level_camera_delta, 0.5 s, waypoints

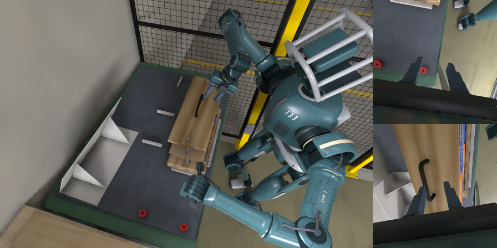R 118 656 654, -39 91 9, 89 40 -19, 36. L 54 793 263, 7 98 19, 93 0 -36, 50. Base. Camera 985, 1 79 61, 100 -1 0

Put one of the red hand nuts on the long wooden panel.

R500500500 L470560456519435498500 B500500500
